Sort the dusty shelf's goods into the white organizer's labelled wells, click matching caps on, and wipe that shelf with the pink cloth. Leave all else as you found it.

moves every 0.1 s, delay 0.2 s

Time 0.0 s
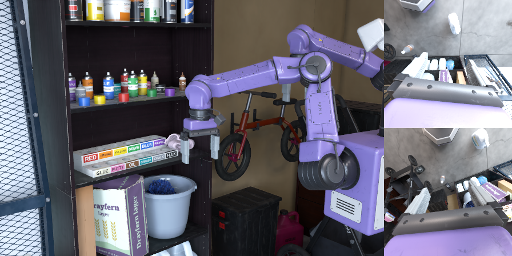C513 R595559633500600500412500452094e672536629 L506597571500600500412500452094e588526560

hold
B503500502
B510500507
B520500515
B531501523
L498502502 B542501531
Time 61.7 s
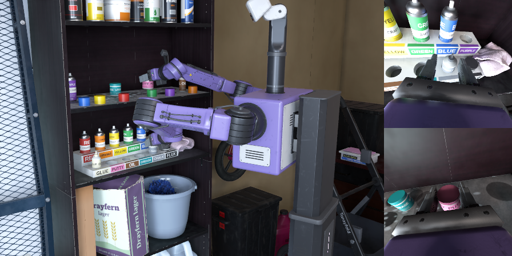C513 R449550737434527570573500568050e556564733 L457618708455541579587500549051e465563591

R526487440498494498500 L486460454501495501500
R526493439498494498500 L484459454501495501500
R525503438498494497500 L482458453502495501500
R524512438498494497500e492487490 L482457452502495501500
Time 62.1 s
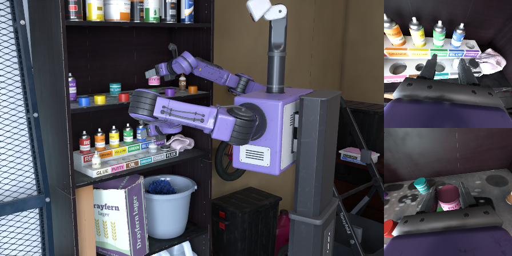C513 R459544714429529565568500574050e557555732 L452602691450539577584500554051e465552571

R521522440498494497500e489493489 L481456452502495501500
R517530444498494497500e486500488 L481456452501494501500
R509541451498494498500 L479456454501494501500
R501548459498494498500 L477455456501494501500
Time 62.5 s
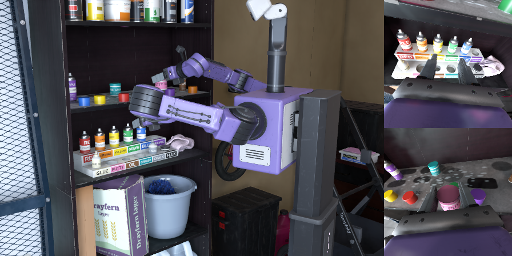C513 R466550693426533559562500579050e554552728 L446587674445537575580500559051e469547551

R490555469499494499500 L474453461502494501500
R481557475500495500500 L471453468502493502500
R470555483501495501500 L466454479502492502500
R462552488501495502500 L463457489501491502500
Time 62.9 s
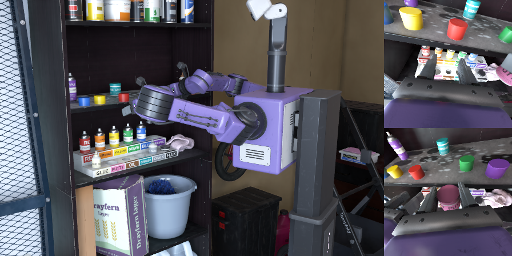C513 R465566681423534553557500582050e549556725 L439573661440535572577500564051e475547539

R455549494501495502500 L459462498501491501500
R452547498501495502500 L457467504501490502500
R450544499501495502500 L455473509502490502500
R450543500501495503500 L454478513502490502500
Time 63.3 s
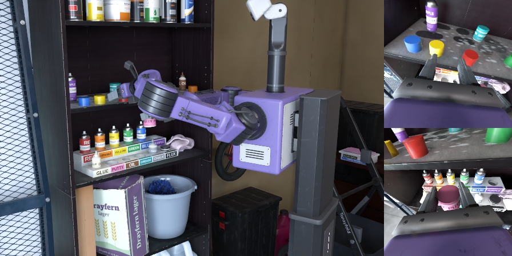C513 R450586677419532549552500585050e542572719 L423557657431532565569500573051e477542539

R449542500501495503500 L453483516502491502500
R450542501501495503500 L453487519501491502500
R450541501501495503500e491529468 L453491521501492502500
R453539501501496503500e491525465 L456492521501492501500
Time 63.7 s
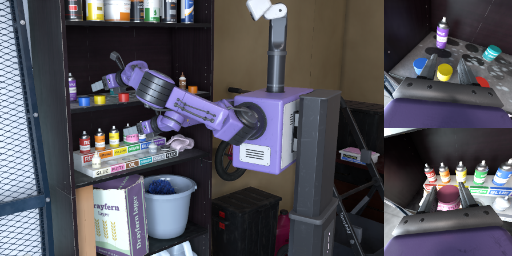C513 R432602677416529545548500588050e539584710 L407550663423529557560500580051e474537551

R461532501501496502500e492519467 L463495517501494501500
R471523501 L472496512501495501500
R482513501 L483497507
R490507500501499501500 L492498504500498501500
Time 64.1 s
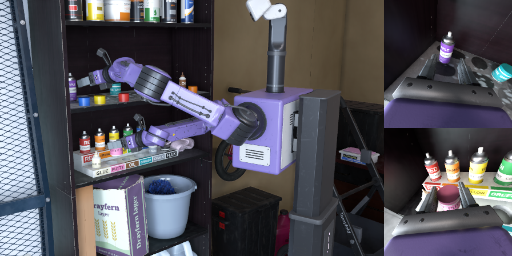C513 R417614677413527542544500590050e536591698 L393548669419528551553500585051e471536564

R496502501 L497499502
hold
hold
hold
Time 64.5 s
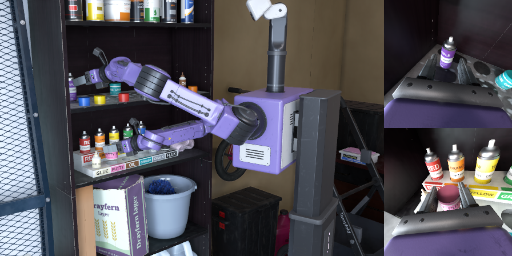C513 R414616677413526542543500590050e535592695 L390547670418528550552500586051e471536566

hold
R500505501499500500500 L492502506501500501511
R500510501 L482506512502500503500
R500514501 L471510519503500505500
R499513501 L465512521503500505500
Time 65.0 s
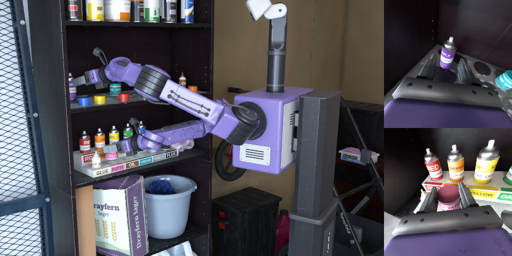C513 R414616677413526542543500590050e535592695 L390548670418527550552500586062e471536567

R500512501 L466511520503500505500
R500512500 L472508517503500505500
R501512499 L482505512
R501512499 L489502507
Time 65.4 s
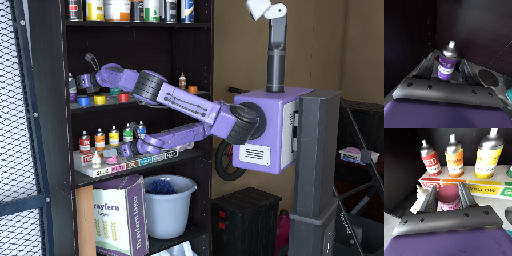C513 R414621678413526541543500590050e535594694 L379551677416522550552500586062e468541578

R501510499 L495501503
R501508500 L498500500500500501500
R500505500500500499500 L501500500
hold
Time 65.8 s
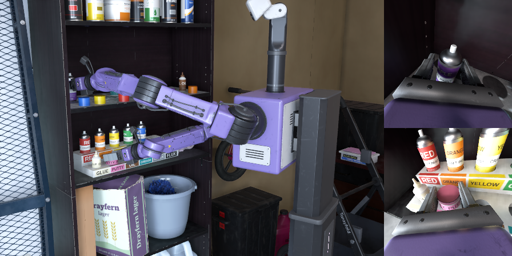C513 R414626678413526541543500590050e536596692 L373553681416518551552500586062e467545584

hold
hold
R500500500500500500514 L500500500500500500460
L500500500500500500460
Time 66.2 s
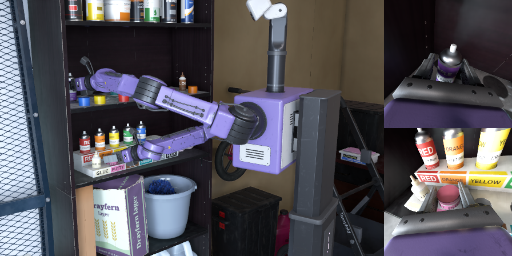C513 R414627678413527541543500590050e536596692 L373553680416517551552500586062e467545583

L500499500500500500460
L500499500500500500490
R501500500 L501499500500500500490
R503498499 L504495500500500500490
R507495498 L509490498500501500500
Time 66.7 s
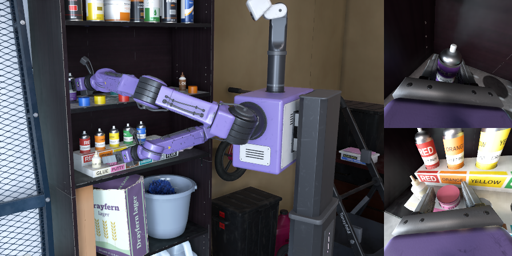C513 R414627678413527541543500590064e536596692 L373553680416518551552500586045e467545584

R514488496500500499500 L519486495500502499500
R522481496499501498500 L530484492499503498500
R531474497499502498500 L542481489499504498500
R537471501498503497500e510491535 L550480487498505498500
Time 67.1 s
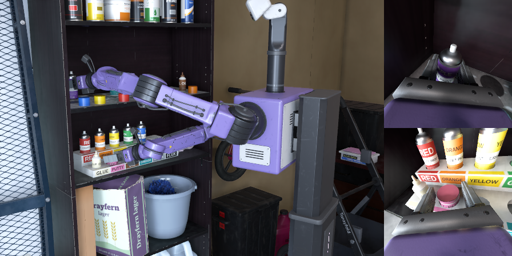C513 R417625677413528541543500590064e537595697 L377550680416518552553500585045e468542579

R542469507498504497500 L556480486498506497500
R545468513498505496500 L560482485498506497500
R547467517498506496500 L563487484498506497500
R548467519498506496500 L564495482498506497500
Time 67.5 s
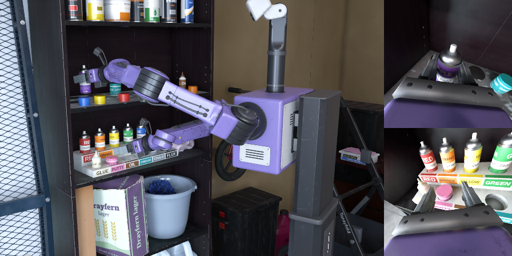C513 R430615677416531543546500589064e541591710 L394543675420521557558500582045e471536565

R549467519498506496500 L564505482498506497500
R549467520498507496500 L563514483498507497500
R549467520498507496500 L562524488498507498500
R548466521498507496500 L559530492498507499500
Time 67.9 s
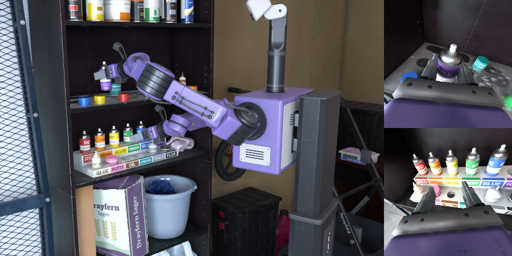C513 R447603684420536548551500586064e547582722 L417542669425525562564500577045e475534551

R548466521498507497500e522473526 L556537500499506500500
R548466522498507497500 L551542506501506500500
R548467521498507497500 L546547513502506501500
R547466521498507496500 L541549518502506502500
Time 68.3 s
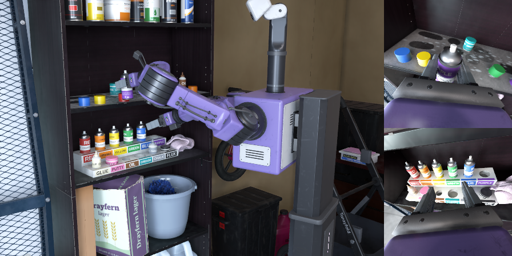C513 R464591690425540553558500582064e554573732 L437553666431526567569500572045e476537546

R545466521497508496500 L538550524502505503500
R543466522497508496500 L534549530503505503500
R539465524497508497500 L528546538503505502500
R534465527498507497500 L522543545503505502500
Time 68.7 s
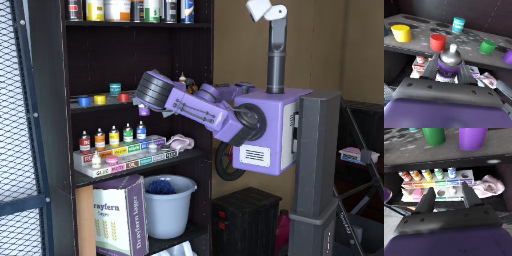C513 R478581697430544556563500578064e561565737 L450568671434523571574500568045e473539551

R527466531498507498500 L516539550502504502500
R522467535498507498500 L513536554502504502500
R517469538498508498500 L509532557502503501500
R514469540498508498500 L507530559502503501500
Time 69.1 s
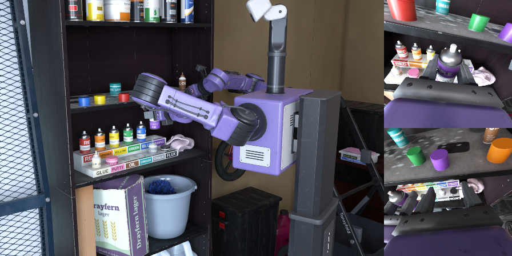C513 R492568707438549561570500571064e574556742 L459585688438519576577500563045e467544576

R511471542498508498500 L505527559501503501500
R510473544499508499500e520498506 L504525559501503501500
R507477543499507499500 L503522556500503500500
R506481540499507499500 L502519552500503500500
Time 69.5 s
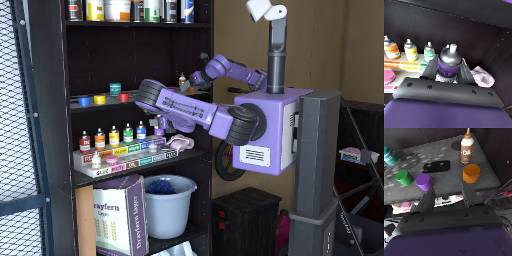C513 R497558721445552565576500565064e583553745 L462596709440516579580500561045e469552597

R503485533 L501514542499503500500
R502489524500504500500 L500510532499502500500
R501492515 L499505519
R501495508 L498502511
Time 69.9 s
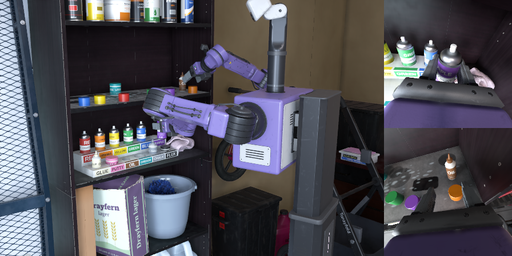C513 R499552734450553568581500559064e586553746 L463602726443516580581500558045e473559608

R501497503500501500500
L499499501
hold
hold
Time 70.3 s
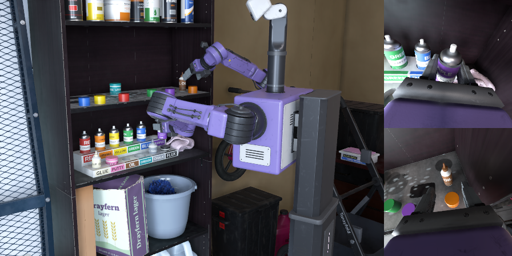C513 R499549738451553569582500557064e588553746 L463604731444517581582500557045e475561612

hold
hold
hold
R500501499
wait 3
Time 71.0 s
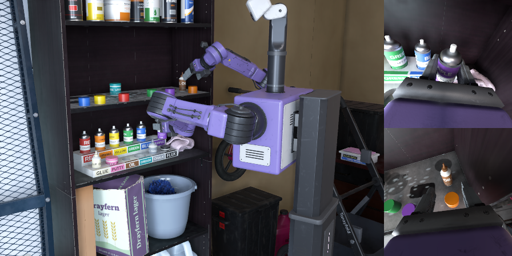C513 R499549738452553569582500557064e588553746 L463604731443517581582500557045e475561612

R494503508501500500488 L494500509
R487506516 L487501518
R480511527 L479501529
R476513532 L477502533
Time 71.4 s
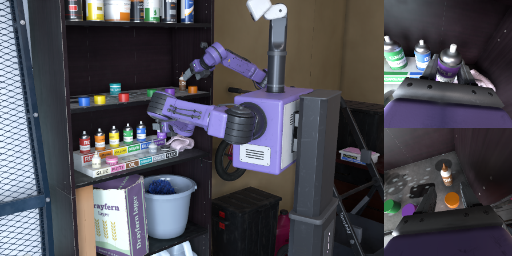C513 R498550739452553570582500557052e588553746 L462604732443517581582500557045e475561612

R477513531 L478502531
R481510525 L483502525
R488506516 L489500516
R493503509 L494500509
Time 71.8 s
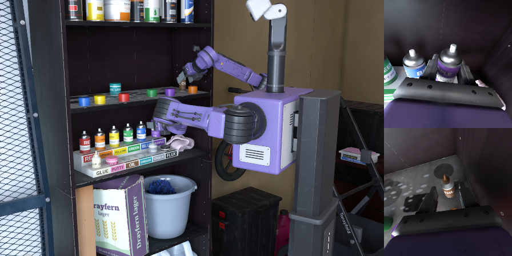C513 R490555750452553570582500557052e585558746 L454605744443517581582500558045e479567619

L497502504
L499505501
L500509500
L500511500
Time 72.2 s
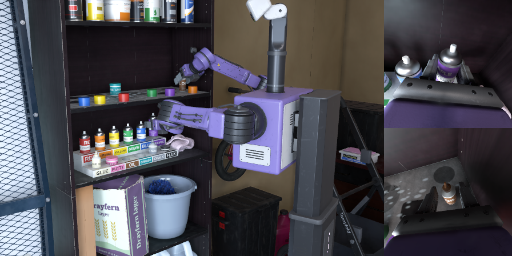C513 R487556753452553570582500557052e584560747 L451606747443517581582500557045e483570623

L500512500
L500512500
L501511499
L501509499
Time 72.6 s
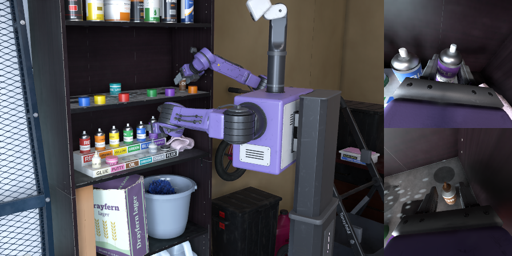C513 R488556753452553570582500557052e584560747 L451610747443517581582500557045e483573623

hold
L500502500
hold
hold
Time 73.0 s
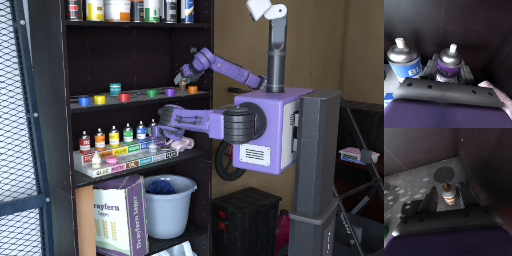C513 R488556753452553570582500557052e584560747 L451612747443517581582500557045e484574624

R500500500
R500500500500500500460 L500500500500501500510
R500500500500500500460
R500500500500500500460
hold
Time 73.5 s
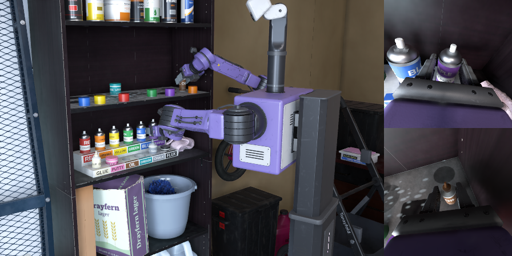C513 R488556753452553570582500557029e584560747 L451612747444517581582500557055e484574623

R500499499 L500499499
R500496496 L502498496
R499492492500499500500 L506497492501500500500
R498491481500497500500 L513493482502500501500
R498492470500496500500 L519489471
